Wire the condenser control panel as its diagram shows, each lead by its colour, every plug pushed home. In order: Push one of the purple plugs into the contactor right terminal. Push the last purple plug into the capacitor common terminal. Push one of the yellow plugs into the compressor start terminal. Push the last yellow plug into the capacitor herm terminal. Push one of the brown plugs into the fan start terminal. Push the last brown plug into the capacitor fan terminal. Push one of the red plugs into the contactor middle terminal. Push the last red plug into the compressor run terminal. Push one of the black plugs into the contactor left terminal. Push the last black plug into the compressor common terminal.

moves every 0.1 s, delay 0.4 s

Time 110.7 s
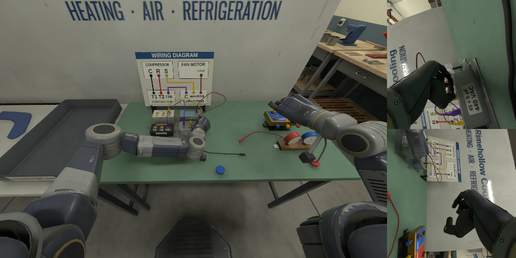C548 R582579344527561575422469554016t517526606i517568608m507544574r490540566l478539559e618592232 L504624374457542580415511448000t514464606i519444609m506455562r490457555l477458550e429581311

Lm500501502r500501502l501501502
Lm500501503r500501503l501502503
Lm500501503r500501503
R499501499t500499500i500501500 Lt501497499i501505498
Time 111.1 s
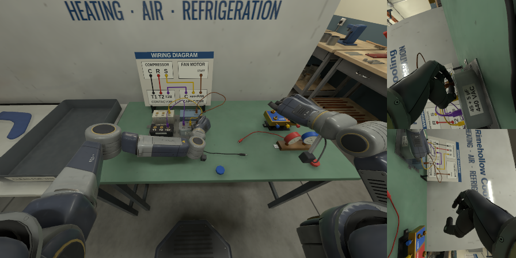C548 R582579344527561575422469554016t517526606i517568608m507544574r490540566l478539559e617592232 L504624373457542580415511448001t515465607i519445609m506454561r490456554l477457549e429580310

R497507501496500503500 L499497498t500499499i500502499m500500499r500500499l500499499
R495515504491500506500 L501497495t500501500i500499500
R493523508487501508500 L503496490t500502500i500498500
R492528512484502510500 L507496484t500504500i500497499
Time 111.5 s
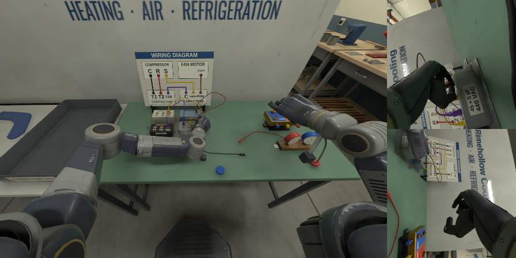C548 R582579344527561575422469554016t517526606i517568608m507544574r490540566l478539559e617592231 L504624373457542580415511448001t516466607i518445610m506455564r490457557l478459552e429580310

R491532513481502512500 L511491479t500505500i500496499e509497503
R490535513478501513500 L509483476499499500500t500509501i499489498m500501505r500501504l501502502e508493504
R488537513477502514500 L486470475496494501500t501505500m500501506l500501503e493488502
R487537512477502514500 L460460477491489501500t501502499i499494499m500500506r500503505l501502505e476482499
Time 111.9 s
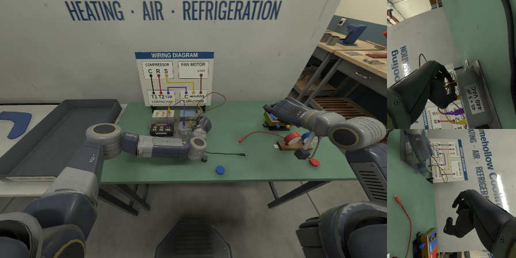C548 R580588347521574564425470559017t518525606i517569608m507544574r490540566l478539559e618591236 L505622371456542580415511448004t516468607i518442610m506455563r490457556l478458551e430581311

R486536510476501514500 L446455483487488501500t501499499m500500506r500501505l500501503e465475496
R485535508476501514500 L443453488484490500500m500500505r500501505l501502503
R486534506477501514500 L441453490484493499500m500500504r500499503l501501503
R487533504479501514500e489505526 L440455491485496498500i500501500r500500502
